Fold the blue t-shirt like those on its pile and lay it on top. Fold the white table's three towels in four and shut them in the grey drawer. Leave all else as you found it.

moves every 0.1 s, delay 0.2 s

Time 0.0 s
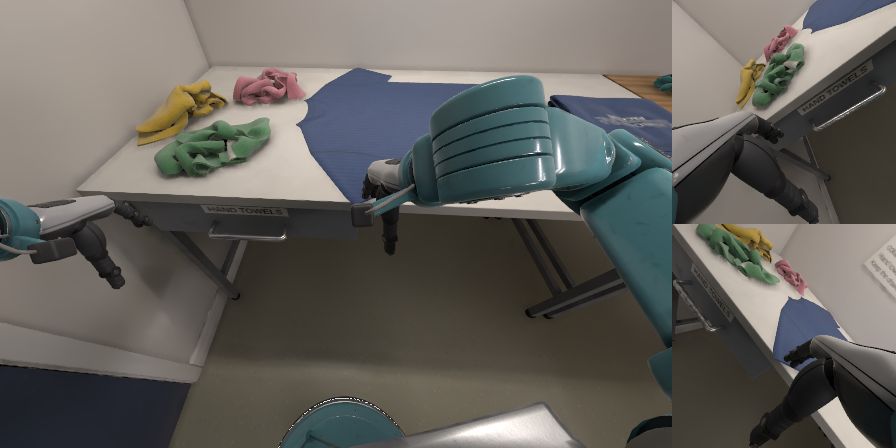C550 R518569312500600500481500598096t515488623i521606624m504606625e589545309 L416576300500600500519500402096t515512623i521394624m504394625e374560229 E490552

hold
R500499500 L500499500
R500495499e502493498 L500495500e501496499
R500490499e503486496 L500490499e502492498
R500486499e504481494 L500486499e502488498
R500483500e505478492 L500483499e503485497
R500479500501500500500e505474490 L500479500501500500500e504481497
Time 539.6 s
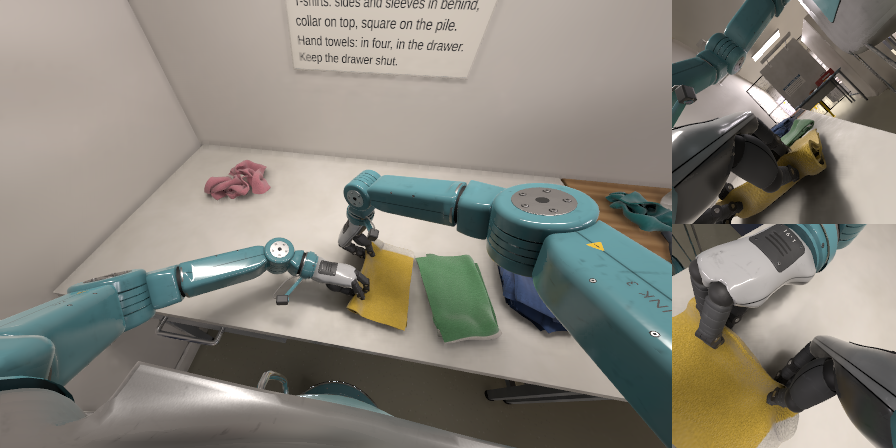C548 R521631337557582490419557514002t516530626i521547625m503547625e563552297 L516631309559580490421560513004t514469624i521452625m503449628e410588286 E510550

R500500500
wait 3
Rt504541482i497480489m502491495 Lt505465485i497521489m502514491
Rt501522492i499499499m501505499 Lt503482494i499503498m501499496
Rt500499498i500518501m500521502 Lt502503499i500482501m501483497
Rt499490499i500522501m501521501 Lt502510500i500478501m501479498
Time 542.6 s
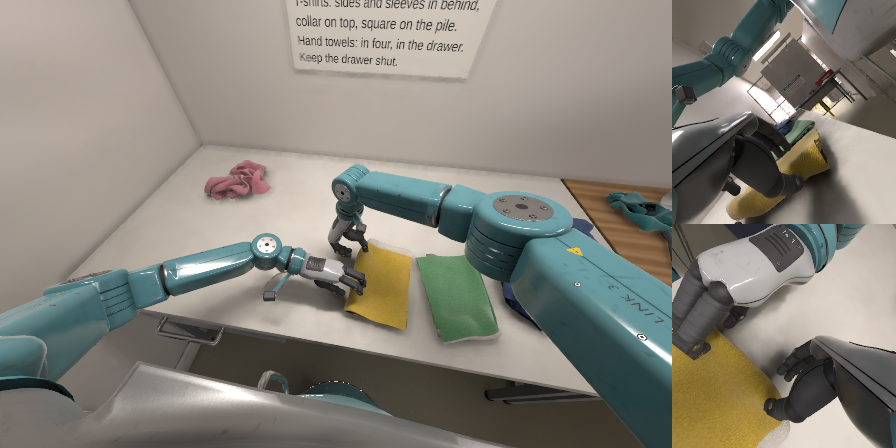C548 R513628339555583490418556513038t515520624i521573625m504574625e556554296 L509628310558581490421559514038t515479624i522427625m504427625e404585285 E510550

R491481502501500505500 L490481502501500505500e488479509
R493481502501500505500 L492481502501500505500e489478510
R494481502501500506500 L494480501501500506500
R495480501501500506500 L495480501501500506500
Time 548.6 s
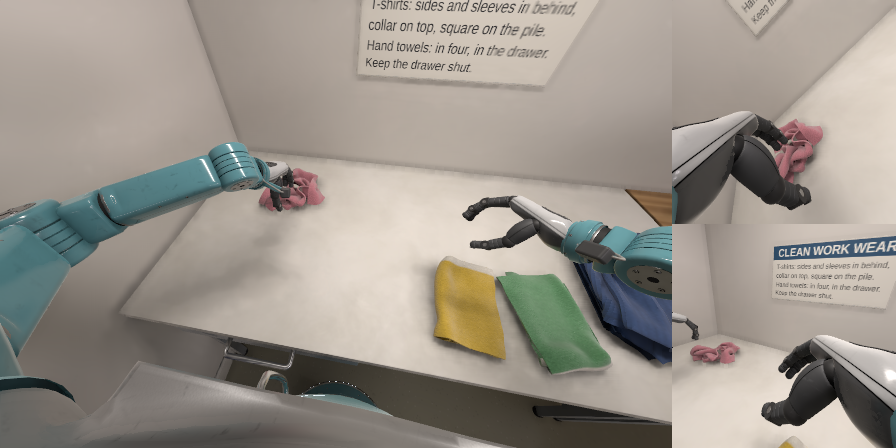C548 R570585324437575521508479597050t515514624i521579625m504580625e638546228 L465601366502599514483514402070t515496624i522411625m504411625e399560297 E510550

hold
hold
hold
hold
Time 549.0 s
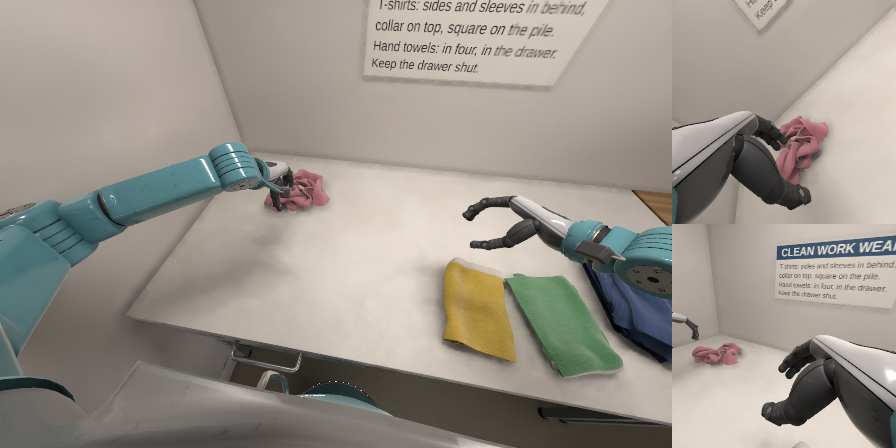C548 R570585324437575521508479597050t515514624i521579625m504580625e635546228 L464601366502599514483514402070t515496624i522411625m504411625e396561297 E510550

hold
hold
L504500504t500496500i499503500m500503500
L508501508500500501500t500494500i499505500m500505500
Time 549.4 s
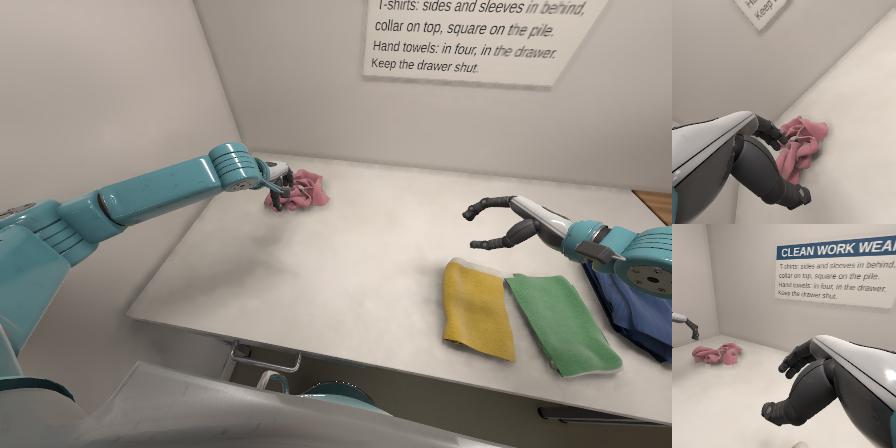C548 R570585324437575521508479597050t515514624i521579625m504580625e636546228 L465601366502599514483514402070t515496624i522411625m504411625e396561297 E510550

L513502513500501501500t500494500i500505500m500505500
L516503516500501502500t500495500i500505500m500505500
L517505517500501502500t500496500i500503500m500501500
L516507517t500487499i500508499m500504499
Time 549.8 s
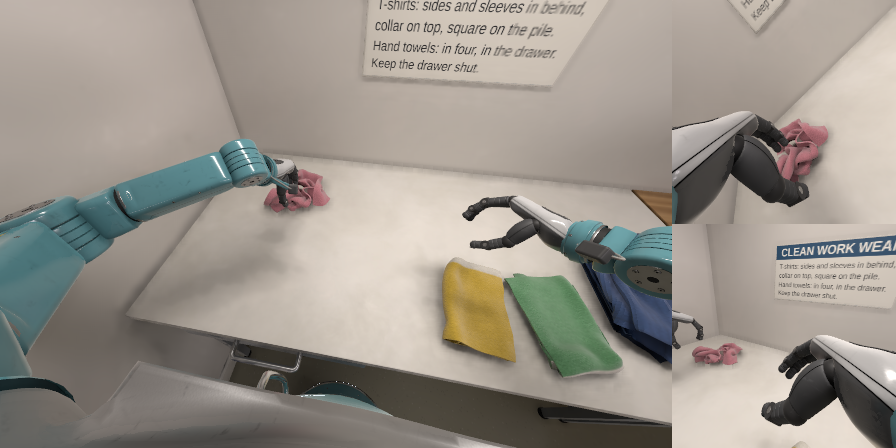C548 R570585324437575521508479597050t515514624i521579625m504580625e636546228 L468602370501599513482513402060t515491624i521416625m504416625e400561300 E510550

L514508516500501501500t500498500i500502500m500501500
L513508515500501502500t500491500i500507500m500505500
L512509515t500505501i500497501m500500501
L511510514500501501500i500497500
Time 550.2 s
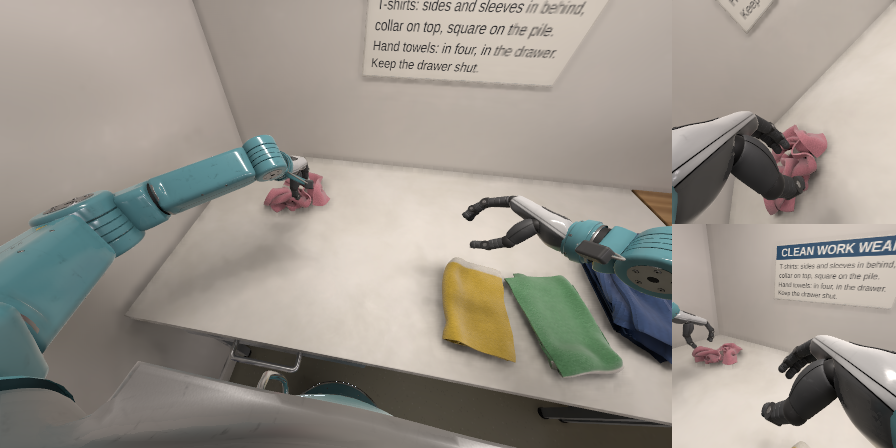C548 R570585324437575521508479597050t515514624i521579625m504580625e636546228 L475605377499599513481512403048t515483624i521421625m504419625e409563305 E510550

L510512514500502501500t500506500
L509514515
L508517515501501501500
L508519514
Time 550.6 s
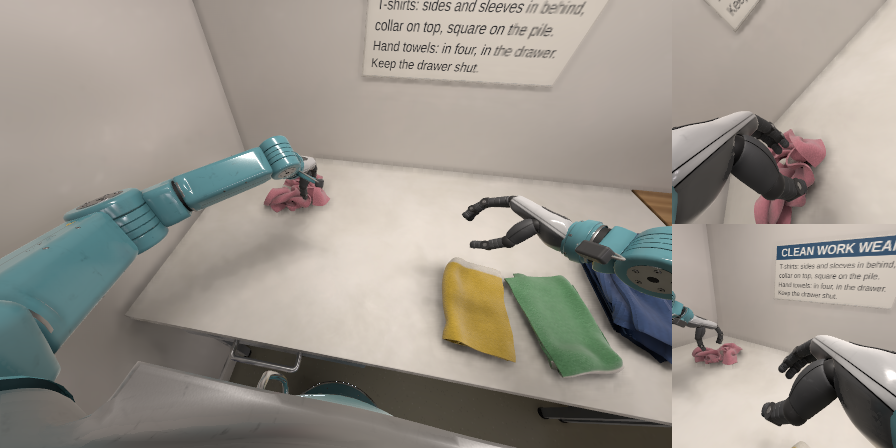C548 R570585324437575521508479597050t515514624i521579625m504580625e636546228 L479609383497599512479511403053t515487625i521419625m504419626e417564308 E510550

L506521510500500501500
L504521507
L502521504e508505500
L501522501e505505499
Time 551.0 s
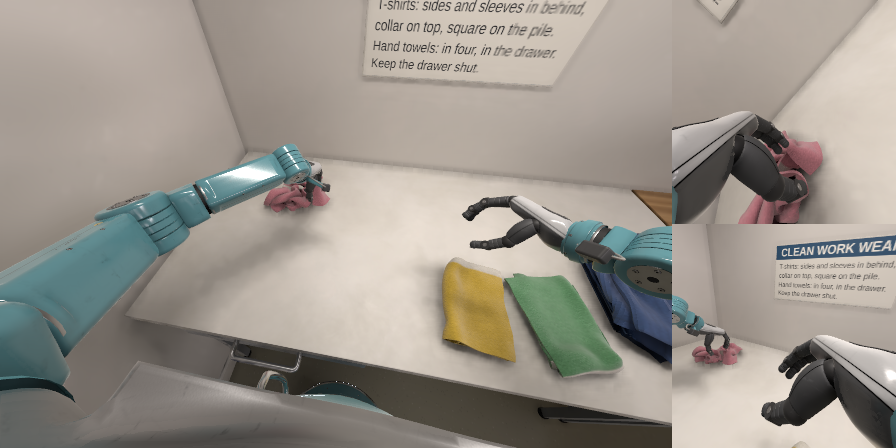C548 R570585324437575521508479597050t515514624i521579625m504580625e636546228 L482618389496599512478511403054t515488624i521419625m504419626e424566309 E510550

L500522500
L500523500500501500500
L500524500
L500523500
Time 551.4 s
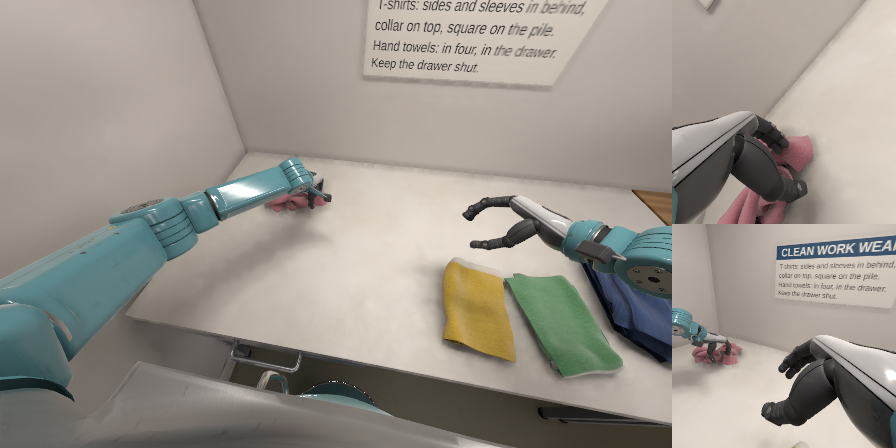C548 R570585324437575521508479597050t515514624i521579625m504580625e636545228 L483627389496599512478511403054t515488624i521419625m504419626e428569309 E510550

L500518500
L499513499
L500507500
hold
